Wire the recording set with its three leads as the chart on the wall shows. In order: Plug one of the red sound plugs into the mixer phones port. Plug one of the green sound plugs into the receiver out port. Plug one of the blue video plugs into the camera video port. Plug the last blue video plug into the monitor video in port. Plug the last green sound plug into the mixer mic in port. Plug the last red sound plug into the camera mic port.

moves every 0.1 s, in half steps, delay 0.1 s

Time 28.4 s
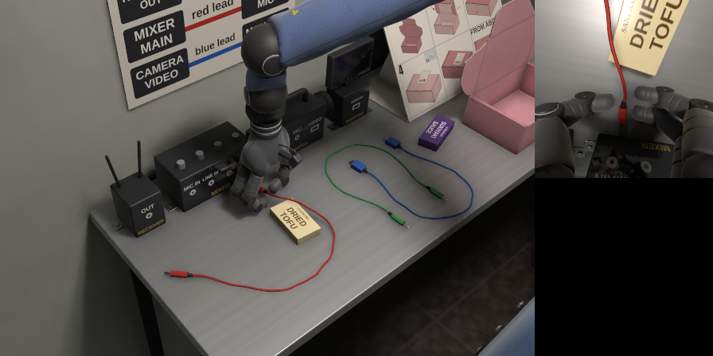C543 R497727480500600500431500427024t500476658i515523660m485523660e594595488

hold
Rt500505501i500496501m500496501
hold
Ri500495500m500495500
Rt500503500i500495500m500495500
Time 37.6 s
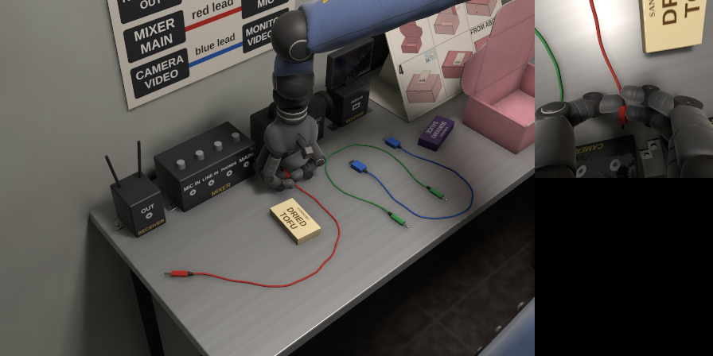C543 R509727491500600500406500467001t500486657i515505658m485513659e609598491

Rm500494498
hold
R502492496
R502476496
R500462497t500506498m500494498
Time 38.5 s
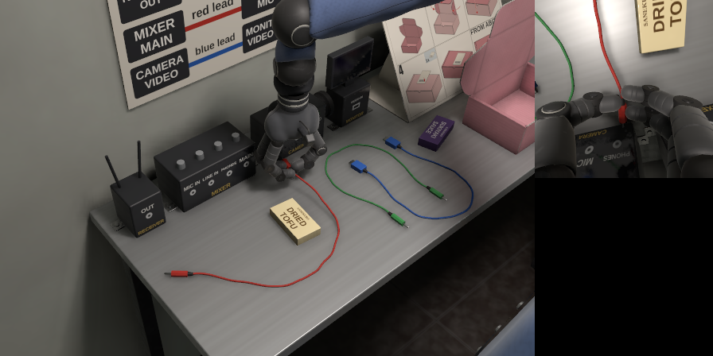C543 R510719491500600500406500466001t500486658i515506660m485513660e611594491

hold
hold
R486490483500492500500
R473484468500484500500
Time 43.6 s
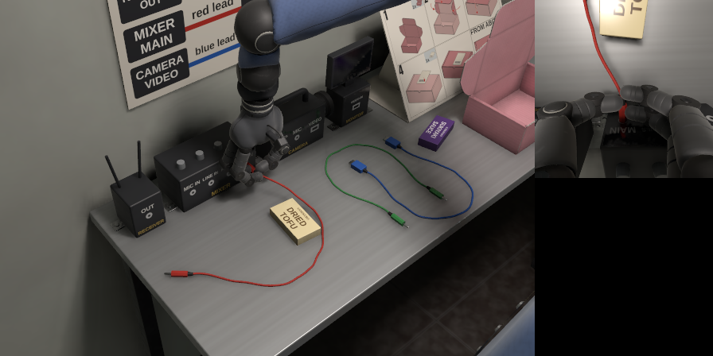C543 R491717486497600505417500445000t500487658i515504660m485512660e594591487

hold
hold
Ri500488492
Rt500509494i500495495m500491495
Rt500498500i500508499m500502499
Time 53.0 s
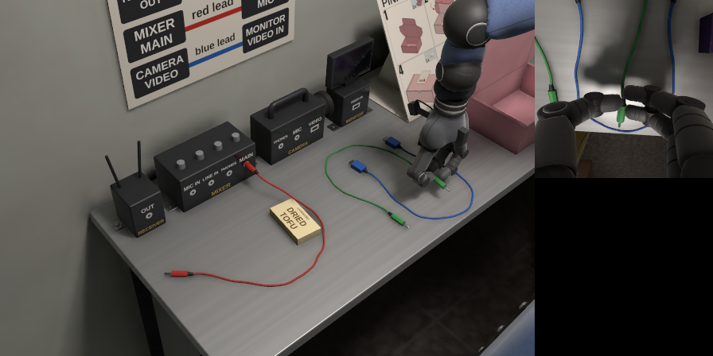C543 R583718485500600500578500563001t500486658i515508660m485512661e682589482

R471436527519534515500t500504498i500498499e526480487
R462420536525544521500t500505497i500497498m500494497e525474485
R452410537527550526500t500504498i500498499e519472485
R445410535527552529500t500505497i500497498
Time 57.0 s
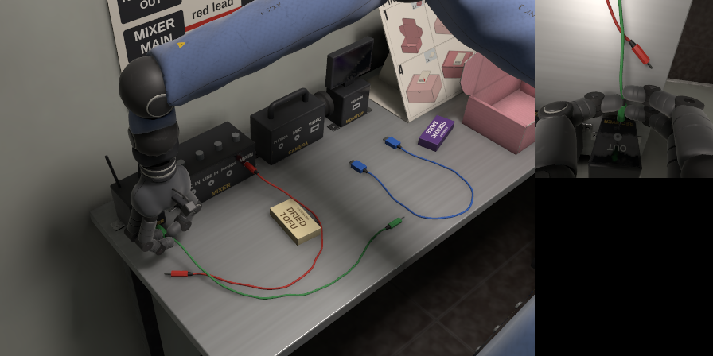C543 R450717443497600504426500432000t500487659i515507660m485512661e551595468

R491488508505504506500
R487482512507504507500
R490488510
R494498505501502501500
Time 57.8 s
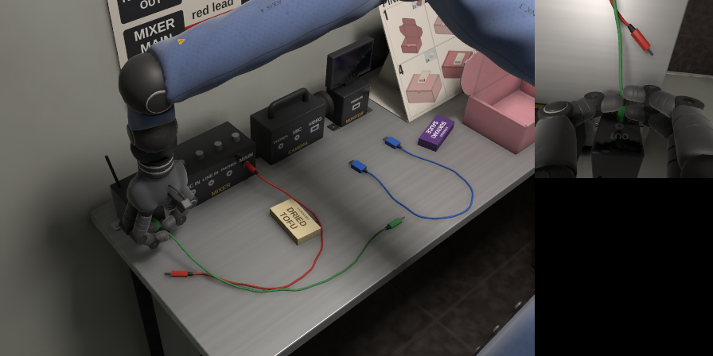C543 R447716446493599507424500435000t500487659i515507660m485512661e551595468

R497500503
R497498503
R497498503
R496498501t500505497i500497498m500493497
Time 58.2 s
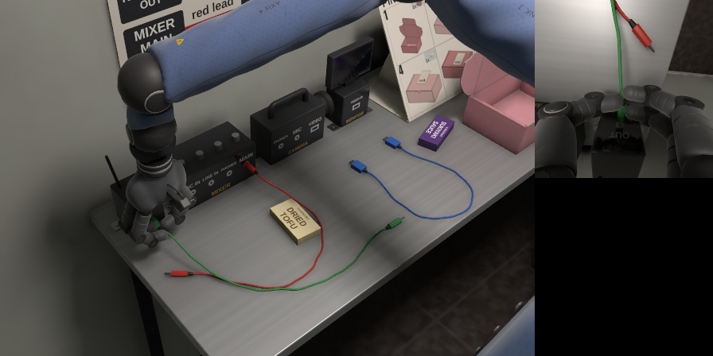C543 R447717447493599508424500435001t500487659i515508660m485512661e551595468

Rt500506497i500496498
Rt500507496i500495497m500492496
R499498501t500508496m500491496
Rt500508495i500494496m500491495
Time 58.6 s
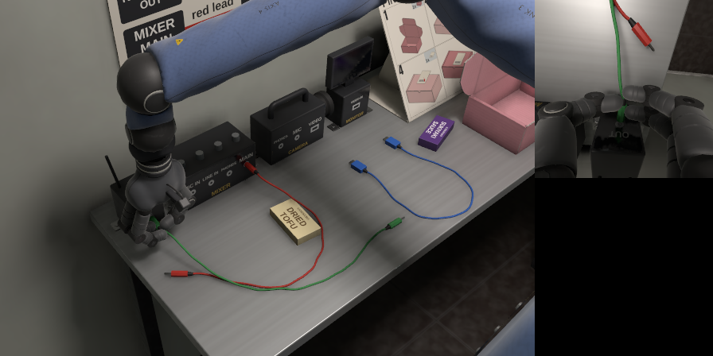C543 R446717447493599508424500435000t500487658i515507660m485512661e550595468

Rt500511494i500492495m500488494
Rt500515491i500489493m500485492
hold
R494498505t500515490m500484491
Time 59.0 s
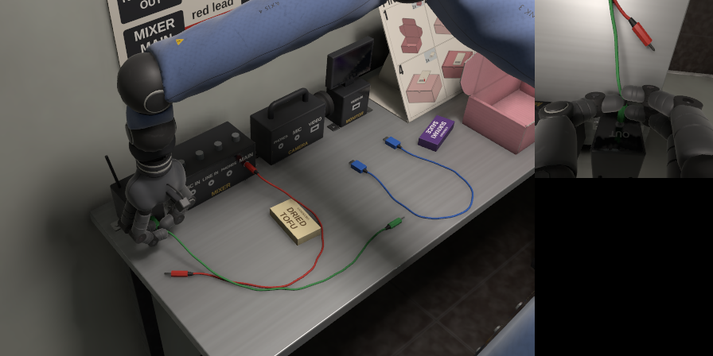C543 R446717447493599508424500435000t500488658i515506659m485512661e551595468

R491496508t500515490i500490493
R490498510
R490496512m500484492
R488496517
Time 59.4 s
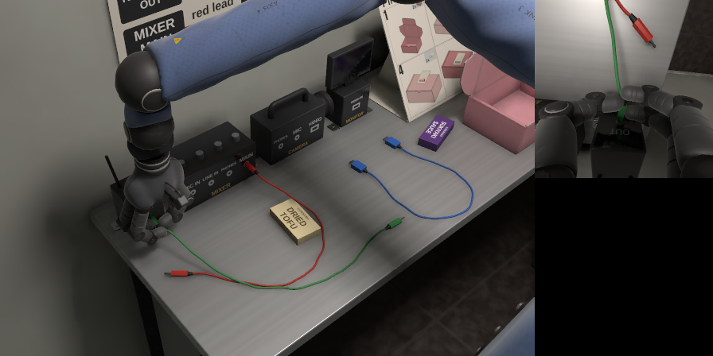C543 R446717448493599508424500434000t500488658i515505659m485512660e550595467

R487496515
hold
R490496510
hold
hold
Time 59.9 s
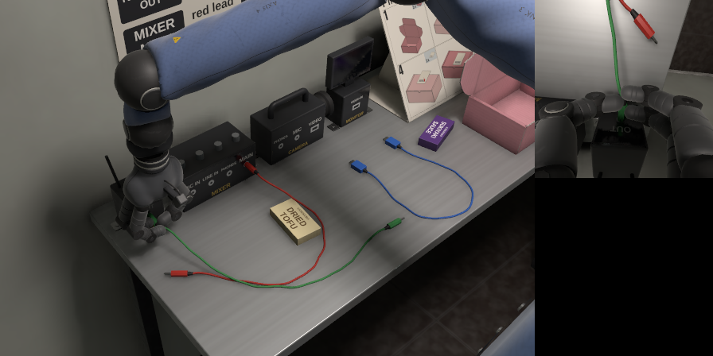C543 R445717449493599508424500434000t500488658i515505659m485512661e550596467

R497496503500500500500
R500498497
R502498496
hold
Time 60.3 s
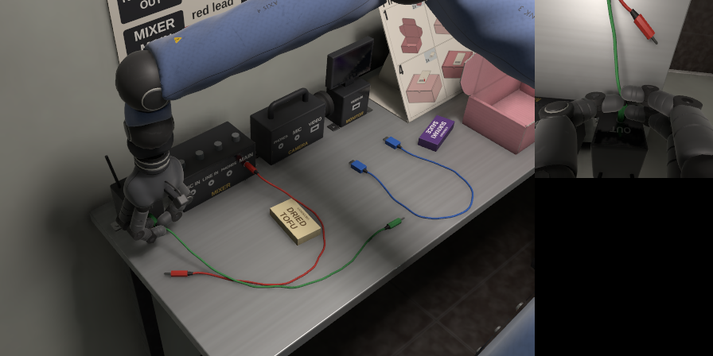C543 R445717449493599508425500434000t500488658i515505659m485512661e550596467

hold
Rt500513491i500492494m500486492
Rt500503496i500502498m500496496
R499498499t500492501i500513500m500507499
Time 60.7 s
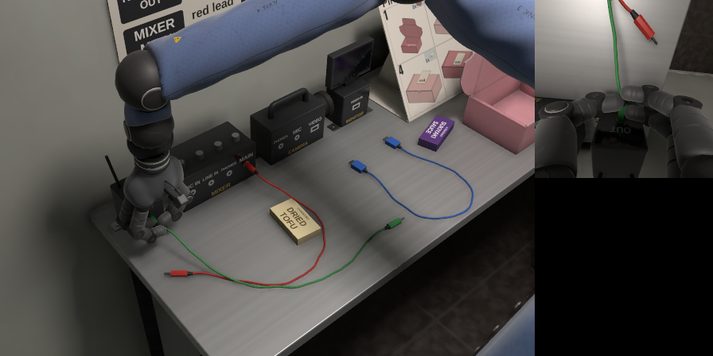C543 R445717449493599508425500434000t500488658i515505659m485512661e550596468

Rt500488501i500517501m500510500
Rt500487501i500516501m500511500
Rt500493500i500508501m500507500
Rt500498500m500502500
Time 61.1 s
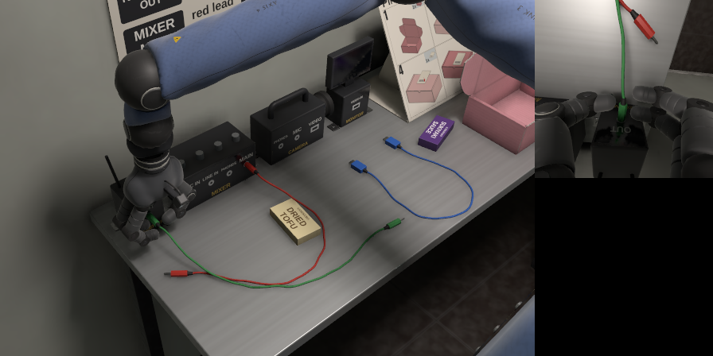C543 R445717449493599508424500434023t500476659i515522660m485522660e550596467

hold
Rt500501500
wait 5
R501496499
hold
hold
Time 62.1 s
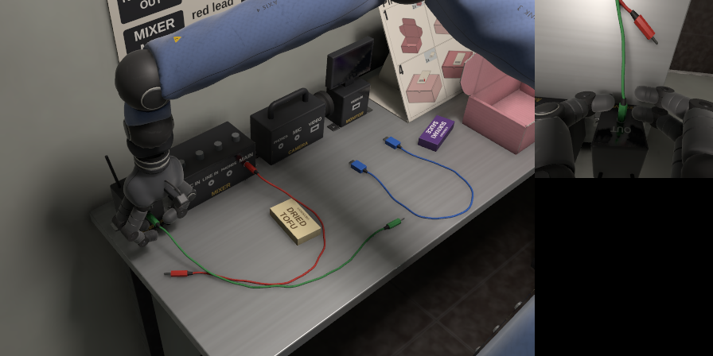C543 R445717449493599508424500434024t500476659i515523660m485522660e550596468

hold
R504480493
R510460485e510472502
R525442474501500501500
R539436469505500506500t500496500i500504500m500505500
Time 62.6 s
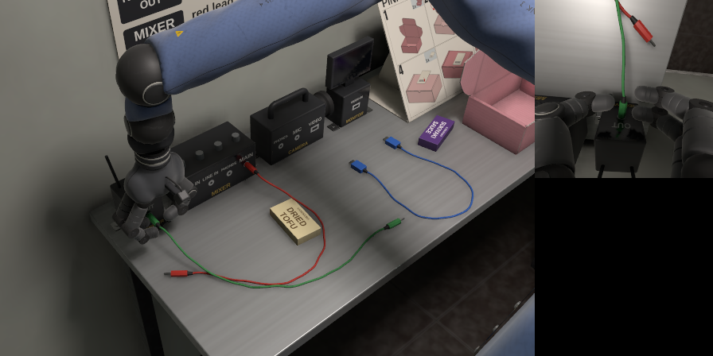C543 R446713448493599508424500434024t500476659i515523660m485522660e552592468

R558448489513498520500
R576464514524498535500t500496500m500504500
R590476531530498543500e634484564
R592482537531498548500e642496561
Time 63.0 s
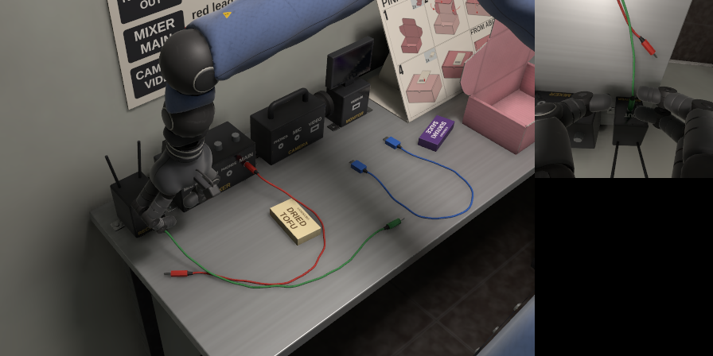C543 R458702447478596519425496434032t500472659i515526660m485527660e568584476

R598484543532498546500e647512557
R605486547531498542500e648526550
R610490550530500532500
R610494553526502519500
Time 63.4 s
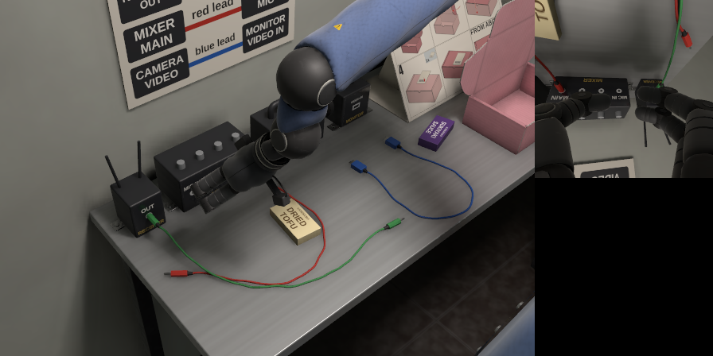C543 R478698457448576539430488430033t500472659i515527660m485527660e598585487

R607498556521502508500e627522521
R604500556517504498500
R603500554510504488500
R599506553502504482500e605488498
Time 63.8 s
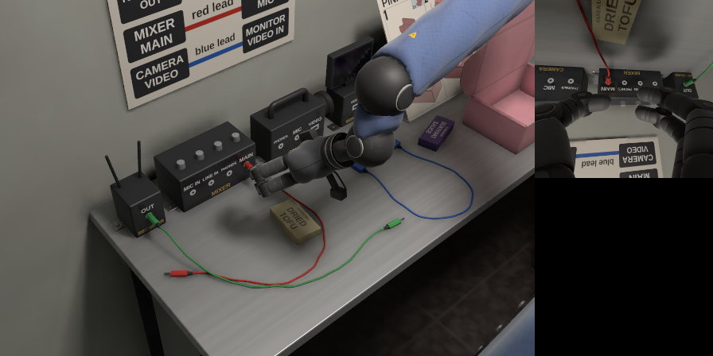C543 R502697469443565551429494430033t500471659i515527660m485527660e625588492

R592510551494502479500e602480492
R586514551487502474500
R580518548478502471500
R574522544471500466500
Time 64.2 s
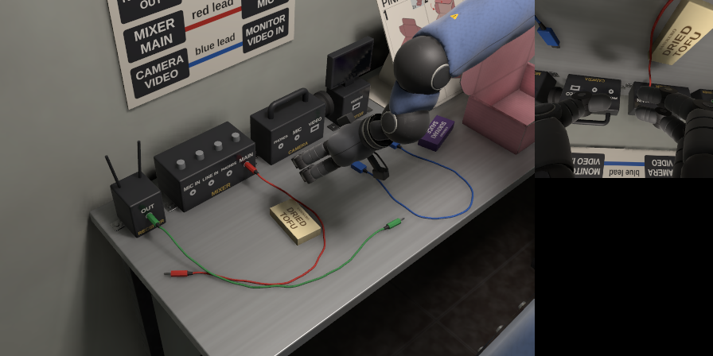C543 R524700480454574549428502431033t500471659i515527660m485527660e646585490

R568526543466498463500e541480489
R564528542460498460500
R559530540457500460500
R558530539459500462500
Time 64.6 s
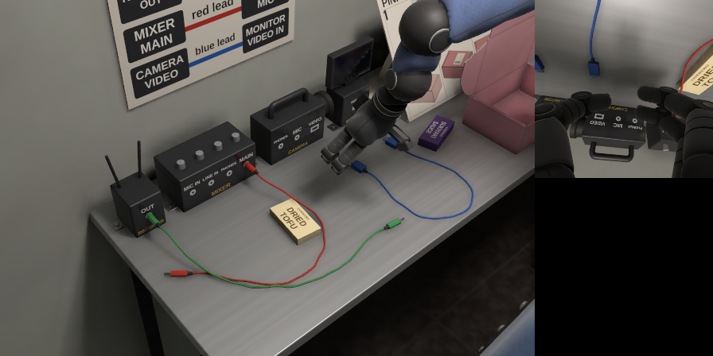C543 R540706489475593528429502429033t500471659i515527660m485527660e656581488

R550524533464500468500
R535516522474500475500e464500506
R519508512485500484500e469498505
R506500503495500491500
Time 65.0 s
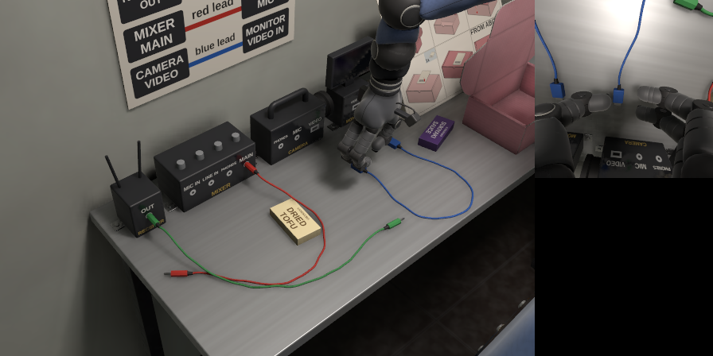C543 R552712496496600503430499429033t500471659i515527660m485527660e653581488

R501498499
hold
hold
R496512501
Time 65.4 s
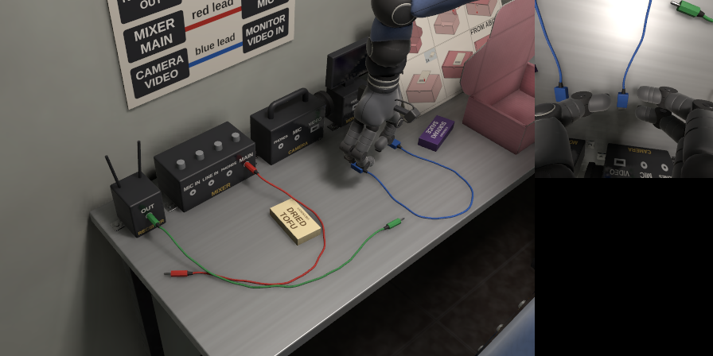C543 R553713497500600500430500429033t500471659i515527660m485527660e651581489

R490532507499504499500
R485546511499506499500
R484552512
R490546507501502501500e481528506
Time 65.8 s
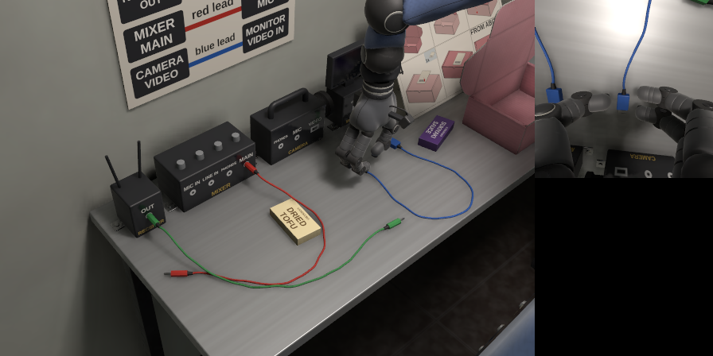C543 R551719498501600499428500430033t500471659i515527660m485527660e647585490

R496534501501502501500
R500518497
hold
R500506497
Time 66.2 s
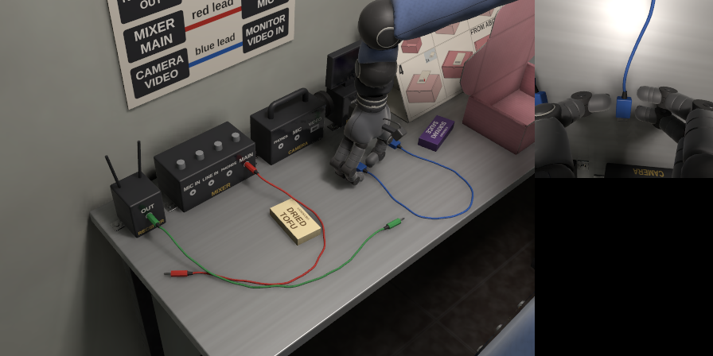C543 R550727500500600500427500431032t500472658i515527659m485527659e644589491

Rt500500501i500501501
Rt500502501
Rt500506501i500496501m500496501
Rt500505501
hold
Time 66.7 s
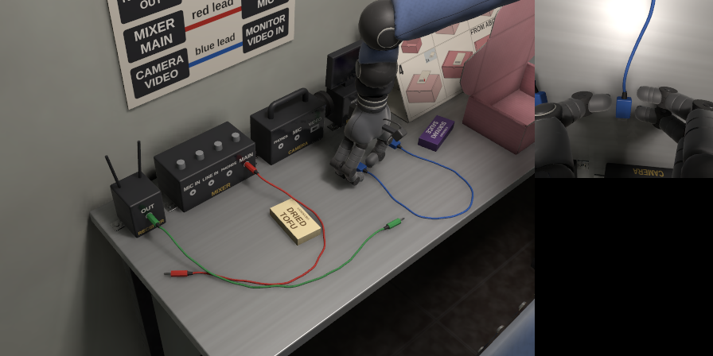C543 R550727500500600500427500431030t500473658i515526659m485526659e644589491

Rt500502501i500496501m500496501
Ri500496501m500496501
Rt500502501i500496501m500496501
Rt500503501i500496501m500496501
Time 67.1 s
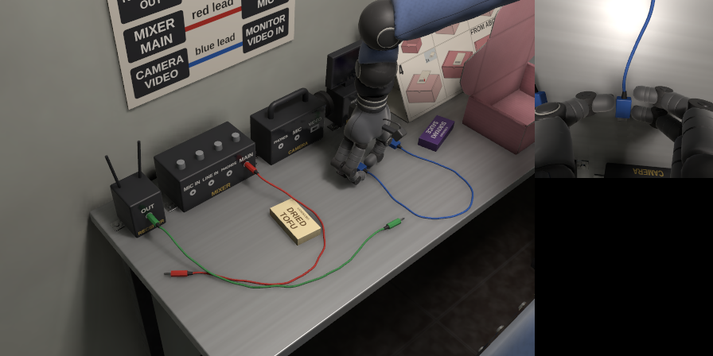C543 R549727500500600500427500431021t500477658i515521659m485521659e644589491

Ri500496501m500496501
Rt500498501i500496501m500501501
Ri500495500
Ri500495500
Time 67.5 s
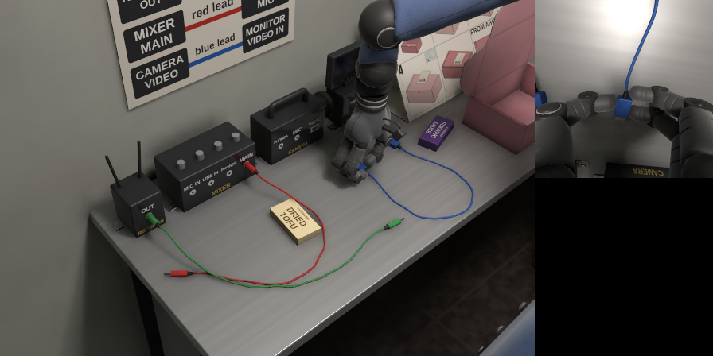C543 R549727500500600500427500431016t500479658i515516660m485518660e644589491

hold
Ri500500501m500502501
Rt500504500i500499500m500498500
Rt500507497i500497498m500495498
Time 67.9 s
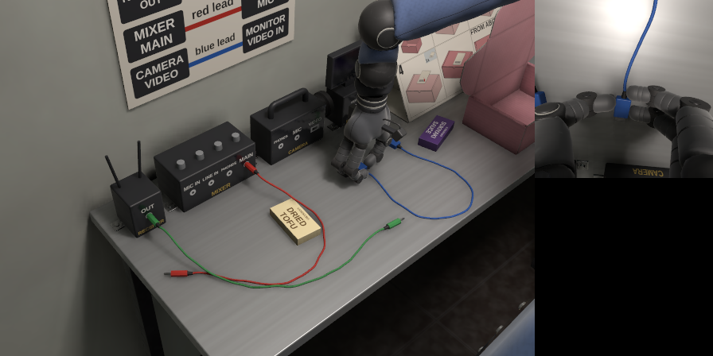C543 R549727500500600500427500431015t500478657i515512659m485518659e644589491

Rt500510496i500494497m500493497
Ri500493497m500493497
Rm500493498
hold
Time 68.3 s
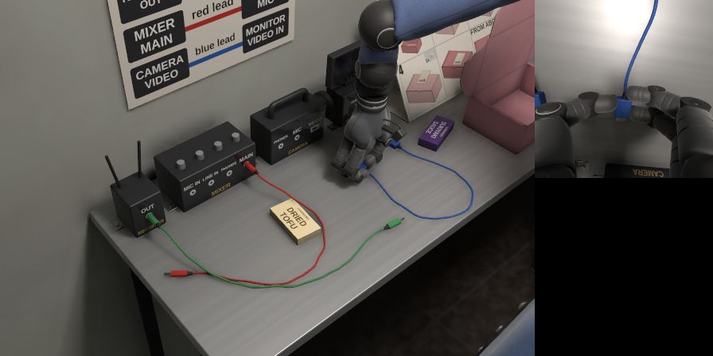C543 R549727500500600500427500431012t500480657i515512658m485518658e644589491

hold
R501486499
R501468499
R500456497
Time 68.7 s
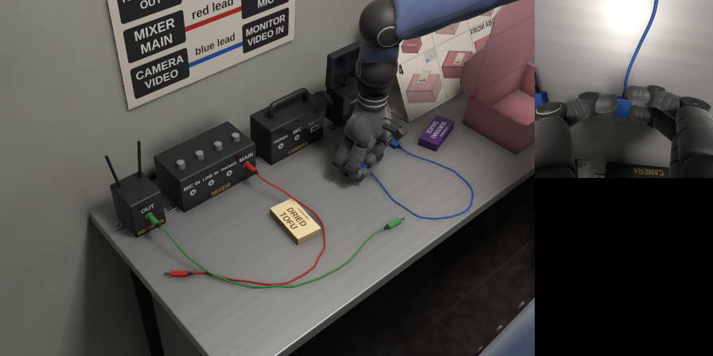C543 R550725500500600500427500431012t500480657i515512659m485518659e645589491

R500458494
R499474496
R497490497
hold
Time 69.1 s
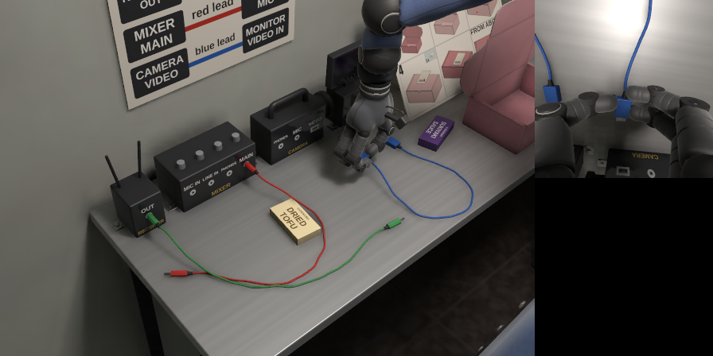C543 R550719500500600500427500431012t500480657i515512659m485518659e647585490

hold
R484494509
R468492522499502499500t500509496i500493497m500492497
R458492528e452502504
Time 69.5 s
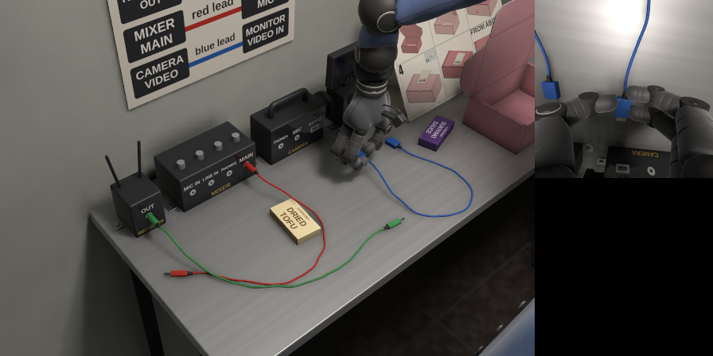C543 R547719501500600500427500431012t500480657i515512659m485518659e645585490

R454492532497502500500e450500503
R454490535
R455490534499500499500
R461492528499502499500
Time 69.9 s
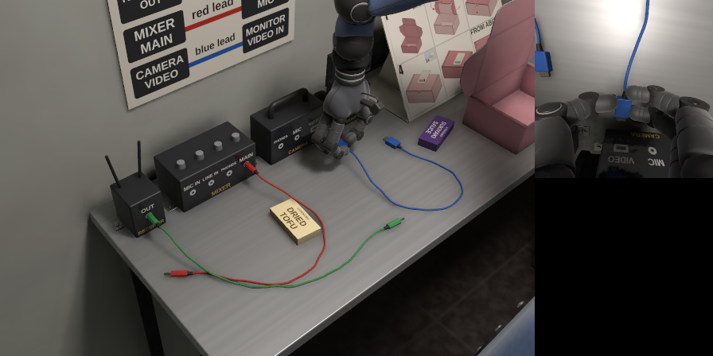C543 R538718509501600497426499432012t500480657i515512659m485518660e635585491

R465492521
R481494512
hold
hold
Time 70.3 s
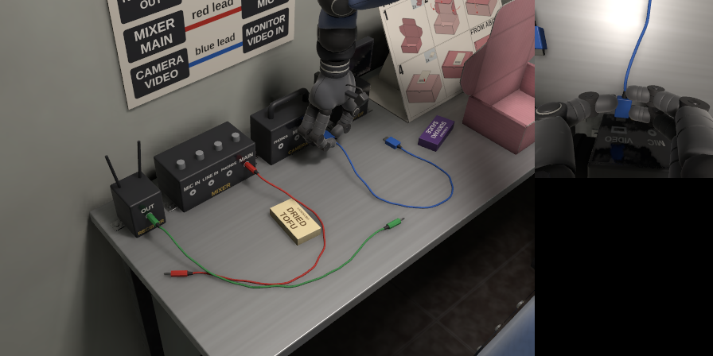C543 R532717514501600496426499433012t500480657i515512659m485518660e627586491

R499498499
R497496500
R493492507501500501500
R488486514503500503500
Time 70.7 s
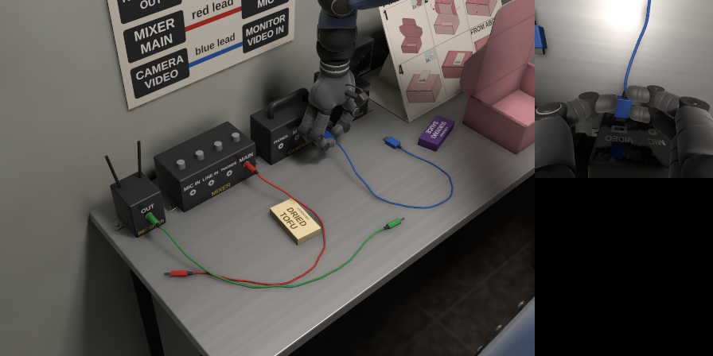C543 R532716514501600497426499433012t500480657i515512659m485518660e627586491

R490490512
R494498505501500501500
R497504500
R497504500
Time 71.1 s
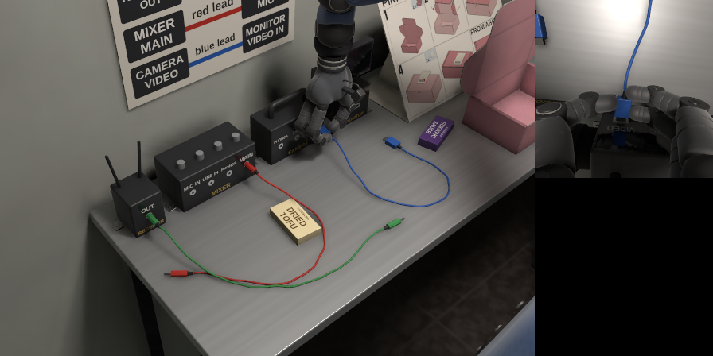C543 R530716517500600498426498433012t500480657i515512659m485518660e627586491

R496504501
R494504503
R494500503e489500500
R494496503
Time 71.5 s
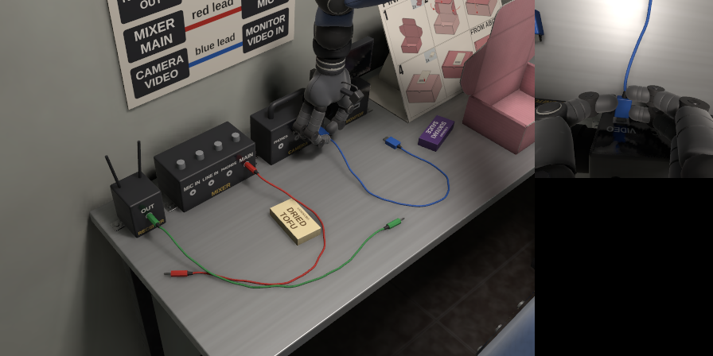C543 R530717517500600498426498433012t500481657i515512659m485518660e626587491

R494496503
R494496503
R494496503
R494496503
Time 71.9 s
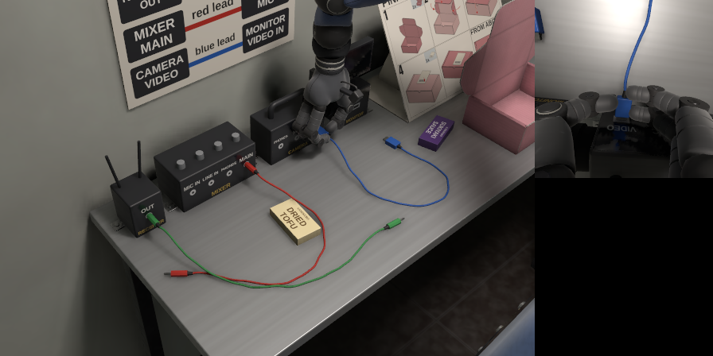C543 R529717518500600498426498433011t500481657i515512659m485518660e625586491

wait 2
Rt500511495i500491496m500489496
Rt500515493i500488494m500486494
R491496505t500515492m500486493
R488496508t500516491i500487493m500485493
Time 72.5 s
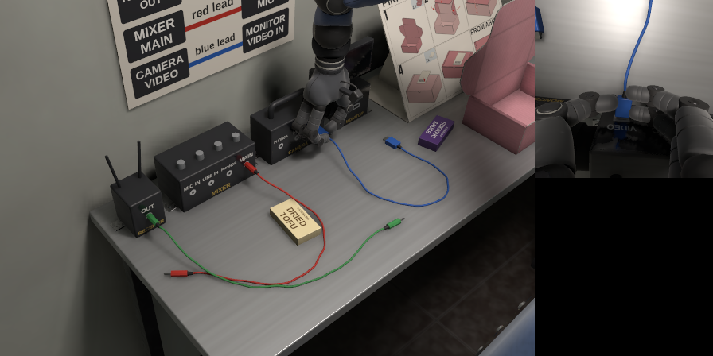C543 R529717518499600498426498433011t500481658i515512660m485518660e625586491

R488496511
R488496511
R490496507
hold
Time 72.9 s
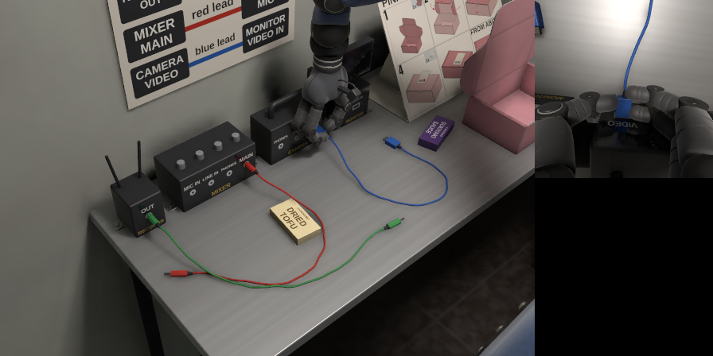C543 R528717519500600498426498433011t500481658i515511659m485518660e624586491

hold
R496496501
R499498496
R499498496
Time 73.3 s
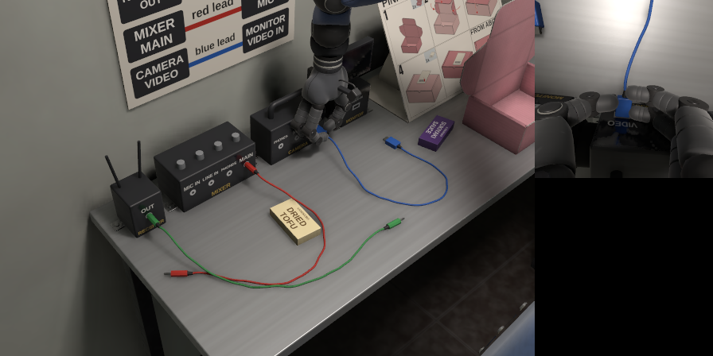C543 R528717519499600498426498433011t500481658i515511659m485518660e624586491

R499496496
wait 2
R497498497t500514492i500490494m500487494
Rt500505496i500500498m500496497
Rt500494500i500512500m500506499
